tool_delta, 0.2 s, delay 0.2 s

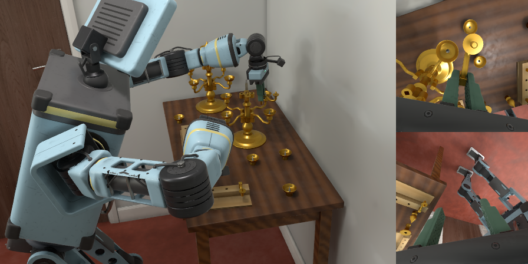R -73 802 1088, -27 95 16, -61 -4 -79, 60. L 182 800 1623, 8 100 -5, -37 -2 -93, 11. Base. Camera 1055, -4 50 87, 100 8 0

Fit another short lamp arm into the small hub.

R500500500 L451416478504502467489 B500500500
